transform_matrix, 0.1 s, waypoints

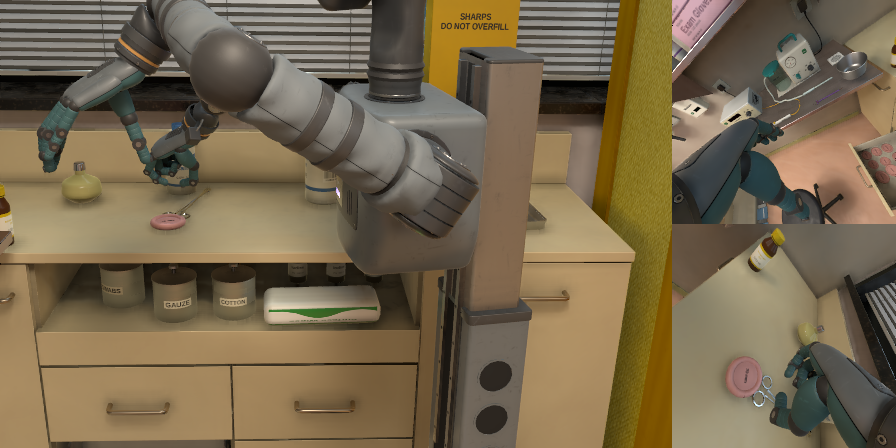R 336 -550 70, -10 -25 -96, 93 -37 0, 13, tips 17 27 107, 17 66 108, 7 44 74, -10 40 66, -22 39 59. L 439 -45 277, 0 0 -100, -100 0 0, 96, tips 15 12 123, 21 -106 124, 4 -106 125, -13 -107 122, -28 -104 102. Camera 359 1012 569, -21 -91 -35, -98 21 2
right matrix: 0.353 0.931 -0.096 0.336 0.898 -0.366 -0.246 -0.550 -0.264 0.001 -0.965 0.070; gripper: 0.013; thumb: 0.017 0.027 0.107; index: 0.017 0.066 0.108; middle: 0.007 0.044 0.074; ring: -0.010 0.040 0.066; little: -0.022 0.039 0.059
left matrix: 0.000 -1.000 -0.002 0.439 -1.000 0.000 0.002 -0.045 -0.002 0.002 -1.000 0.277; gripper: 0.096; thumb: 0.015 0.012 0.123; index: 0.021 -0.106 0.124; middle: 0.004 -0.106 0.125; ring: -0.013 -0.107 0.122; little: -0.028 -0.104 0.102

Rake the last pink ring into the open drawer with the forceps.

right matrix: 0.420 0.907 -0.030 0.320 0.904 -0.421 -0.071 -0.599 -0.077 0.003 -0.997 0.044; gripper: 0.012; thumb: 0.017 0.027 0.106; middle: 0.007 0.044 0.075
left matrix: 0.000 -1.000 -0.001 0.439 -1.000 0.000 0.001 -0.045 -0.001 0.001 -1.000 0.277
